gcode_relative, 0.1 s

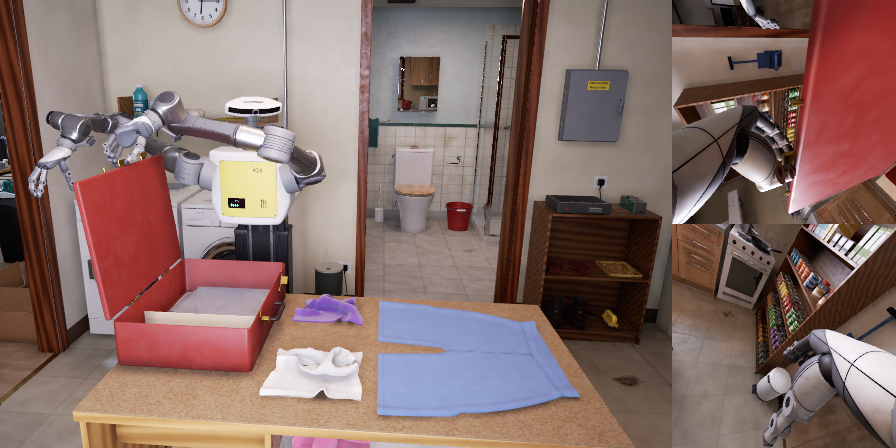R 378 -600 353, 0 0 -100, 87 -50 0, 104, tips 9 -10 133, 25 112 135, 7 113 135, -11 113 131. L 610 -240 496, 82 9 -57, 0 99 15, 16, tips 16 -35 134, 25 -67 135, 6 -67 135, -11 -67 131. Base. Camera 2043 488 729, -96 -8 -27, -9 100 1

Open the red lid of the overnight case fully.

T2 G91 G1 X0.9 Y-2.7 Z-0.5 A0.7 B0.2 C0.5 S12.0
T2 M100 (thumb) 0.1 -0.3 1.1
